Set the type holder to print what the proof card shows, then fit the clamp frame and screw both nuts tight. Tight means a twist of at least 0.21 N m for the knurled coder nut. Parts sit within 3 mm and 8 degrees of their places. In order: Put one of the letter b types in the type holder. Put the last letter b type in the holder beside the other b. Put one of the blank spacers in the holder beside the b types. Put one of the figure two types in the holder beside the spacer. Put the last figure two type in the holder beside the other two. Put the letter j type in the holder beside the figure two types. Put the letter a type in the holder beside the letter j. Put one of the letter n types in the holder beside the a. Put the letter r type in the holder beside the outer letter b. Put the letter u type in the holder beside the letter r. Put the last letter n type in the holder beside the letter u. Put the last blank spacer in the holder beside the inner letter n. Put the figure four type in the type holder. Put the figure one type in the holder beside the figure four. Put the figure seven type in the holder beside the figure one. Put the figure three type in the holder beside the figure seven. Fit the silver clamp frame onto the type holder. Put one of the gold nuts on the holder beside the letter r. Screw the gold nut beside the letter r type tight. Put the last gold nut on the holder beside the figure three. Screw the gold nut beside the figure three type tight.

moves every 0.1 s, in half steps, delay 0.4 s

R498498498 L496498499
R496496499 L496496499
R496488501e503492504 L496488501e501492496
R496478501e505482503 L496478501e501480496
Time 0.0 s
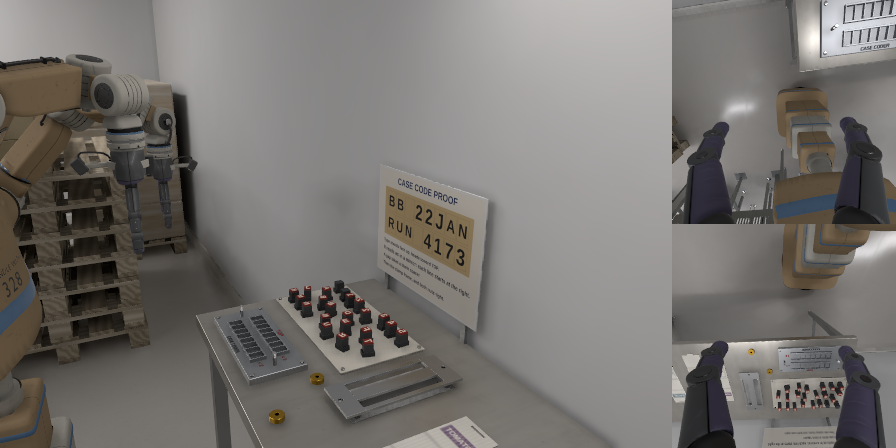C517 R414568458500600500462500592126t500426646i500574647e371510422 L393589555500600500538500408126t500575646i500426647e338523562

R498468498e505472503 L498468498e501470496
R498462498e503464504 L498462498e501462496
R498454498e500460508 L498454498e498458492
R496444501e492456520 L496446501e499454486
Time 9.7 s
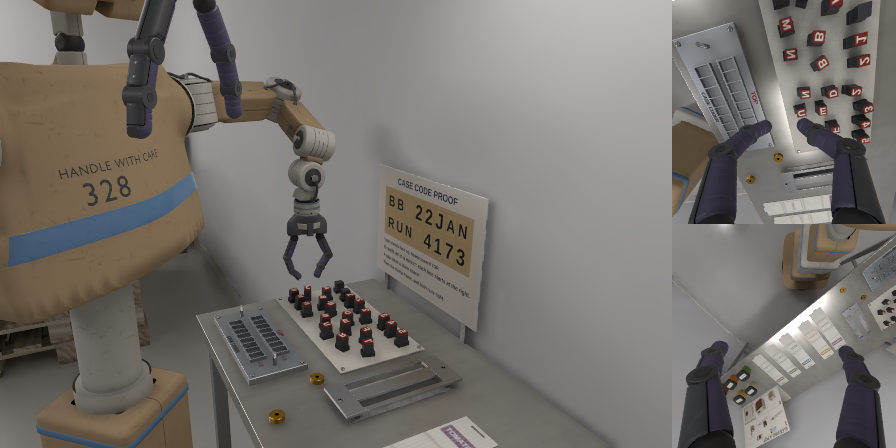C517 R471507358500600500527500596126t500426646i500574647e415449357 L482618525500600500594500535029t500523646i500478647e463520566

hold
hold
hold
hold
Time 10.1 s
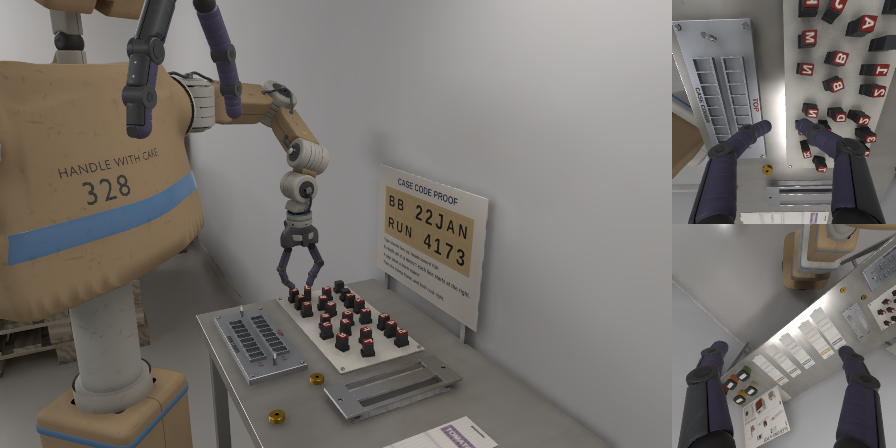C517 R471507358500600500527500596126t500426646i500574647e416449357 L480623527500600500588500547029t500523646i500478647e461521567

hold
hold
L495494497
L495494495
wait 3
R493510483 L508498521500504500500
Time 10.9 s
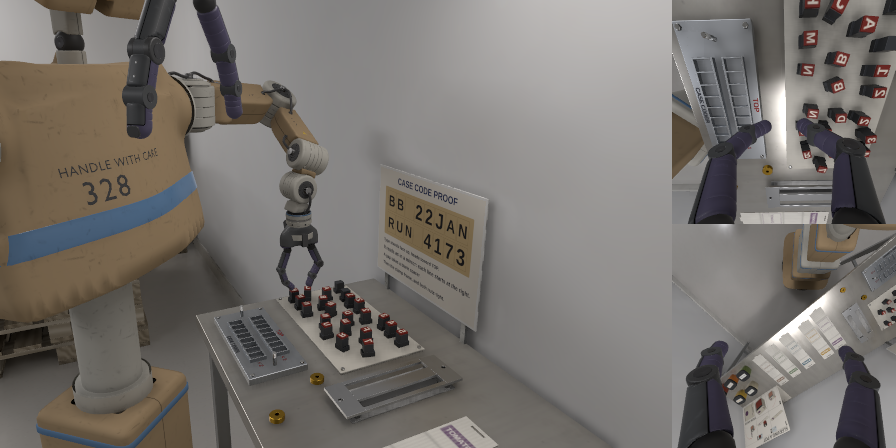C517 R471507358500600500527500596126t500426646i500574647e416449357 L479623527500600500588500547029t500523646i500478647e461521567

R488522468 L519498545500508500500
R481534455e484510438 L529496564500512500500
R479540445 L535498575502516500500
R477546437 L538508580502520498500
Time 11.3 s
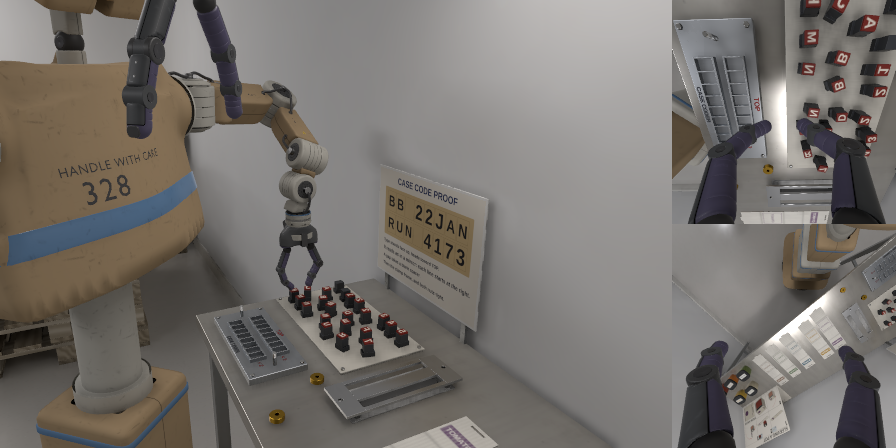C517 R471508357500600500527500596126t500426646i500574647e415449355 L480623528500600500589500546029t500523646i500478647e460521567

R476550431 L536520579502522498500
R474552430 L528540560502522500500
R474554432 L518556537502518500500
R477550435 L507556517502512498500
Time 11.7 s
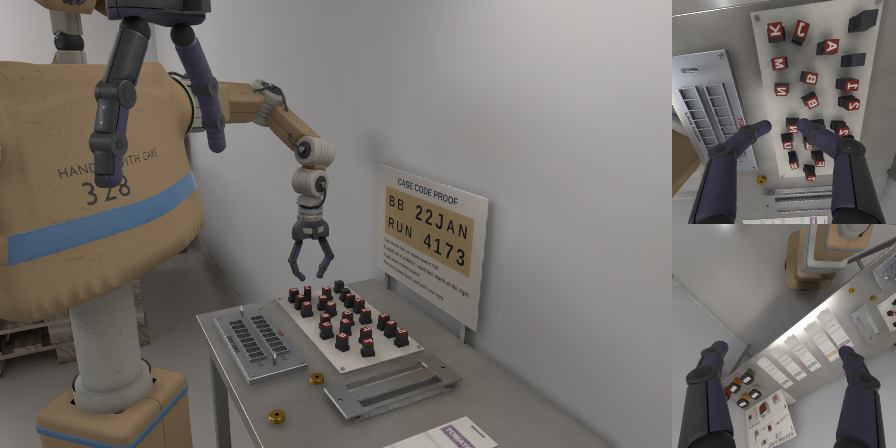C517 R468517346500600500527500596126t500426646i500574647e412452340 L487624544500600499594500535029t500523646i500478647e453521570

R478542441 L499544506502508498500
R479534453 L496530501
R483526465e493510483 L496520499500502498500
R490514480 L496510499
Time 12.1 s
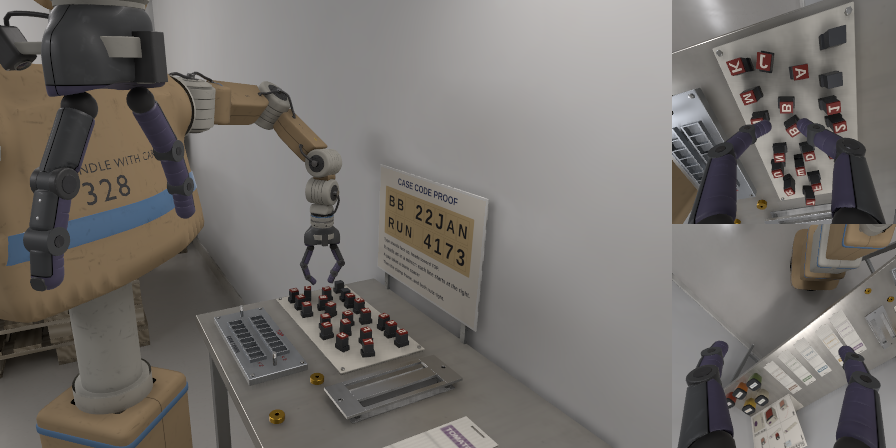C517 R463528331500600501527499596126t500426646i500574647e407458326 L492635554499600500597501523029t500523646i500478647e459523567

hold
R498498498
hold
L498498498
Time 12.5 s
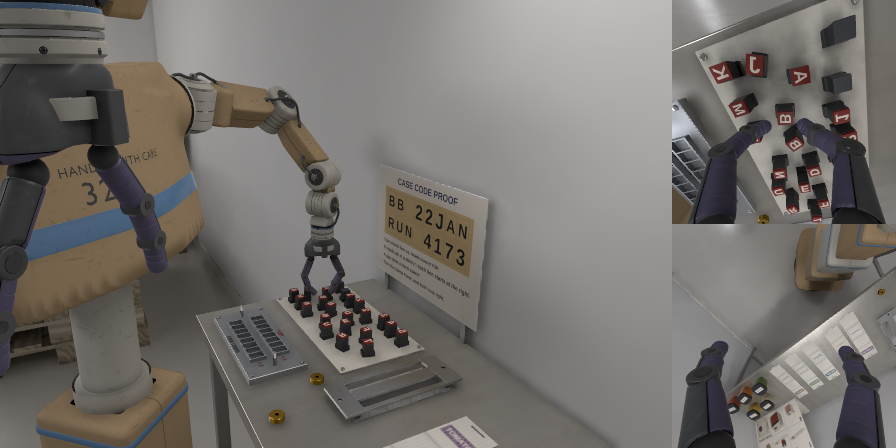C517 R461535323500600500527500596126t500426646i500574647e405461321 L492640554500600500598500521029t500523646i500478647e462525566

L498506498500498500500
L498514500
R496498499 L500518500500498500500
L498520498
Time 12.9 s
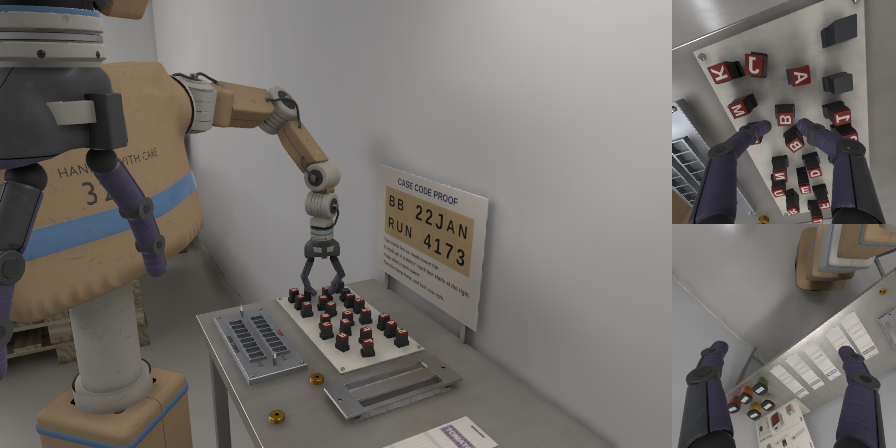C517 R461534323500600500527500596126t500426646i500574647e405461321 L492640554500600500598500521029t500523646i500478647e462525566

L498516498e509514492
L498508498e500512498
L498502498
hold
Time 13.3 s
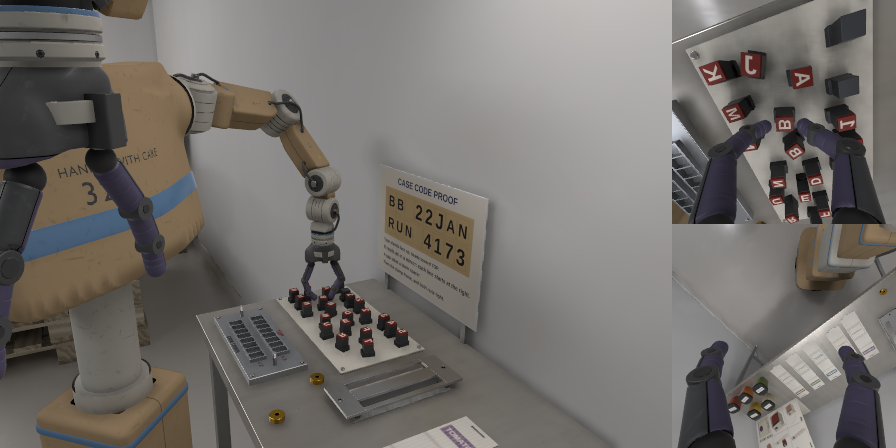C517 R461534323500600500527500596126t500426646i500574647e405461321 L492644554500600500598500522029t500523646i500478647e464526564

hold
hold
Lt500494500i500505500
hold
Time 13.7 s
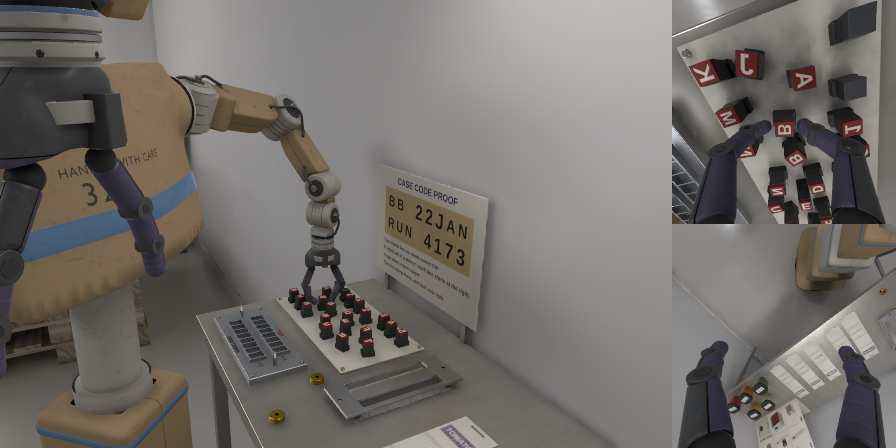C517 R461534323500600500527500596126t500426646i500574647e405461321 L492647554500600500598500522029t500523646i500478647e465529564

Lt500494500i500505500
Lt500494500i500505500
Lt500497499i500504499
Lt500493497i500511496
Lt500489495i500519492
Lt500487494i500520491
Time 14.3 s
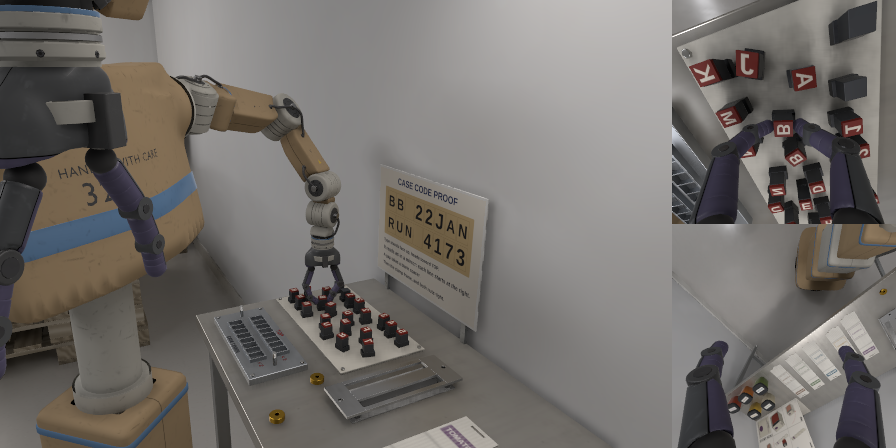C517 R461534323500600500527500596126t500426646i500574647e405461321 L492647554500600500598500522019t500518647i500481647e465529564

L498486498t500487495i500520492
L498470498
L495450493t500487495
L490434482500498500500
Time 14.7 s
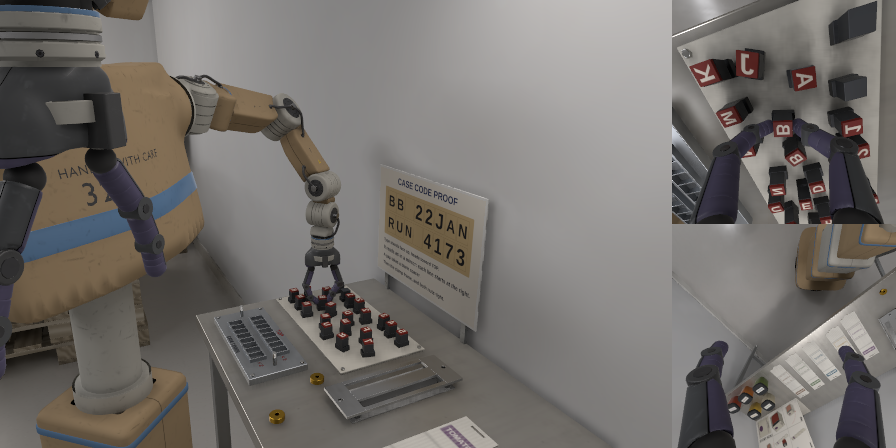C517 R461534323500600500527500596126t500426646i500574647e405461321 L492647554500600500598500522016t500516646i500483646e465529564

L481438455500494500500
L469466425500492500500
L459486404500490502500
L455494397500486502500
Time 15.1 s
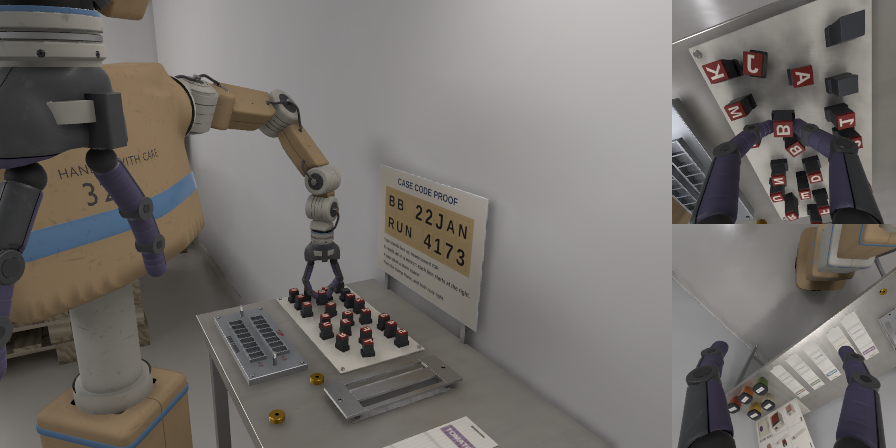C517 R461534323500600500527500596126t500426646i500574647e405461321 L492639553500600500598500522016t500516646i500483646e459524567

L458496398500486500500
L458498398500486500500e559522460
L456498401500486500500e569524448
L457496396498486500500
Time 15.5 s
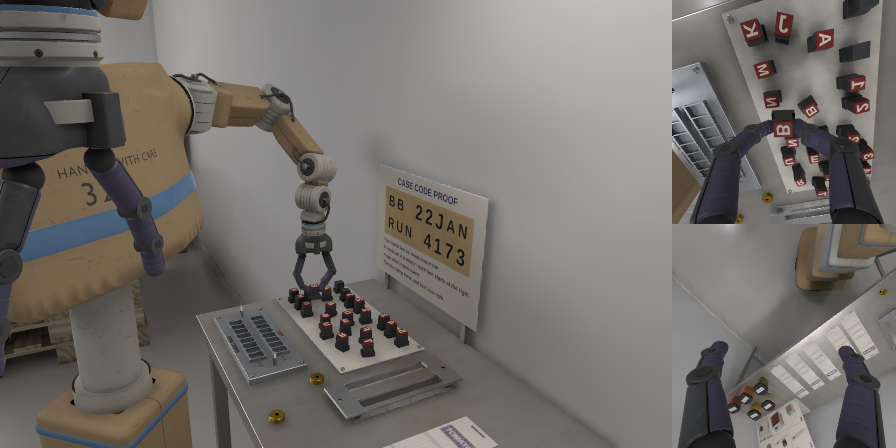C517 R461534323500600500527500596126t500426646i500574647e405461321 L485633536500600500596500529016t500516646i500483646e462525566

L459500404498486502500
L463504414500490502500
L470512432500494500500
L480526461500496500500
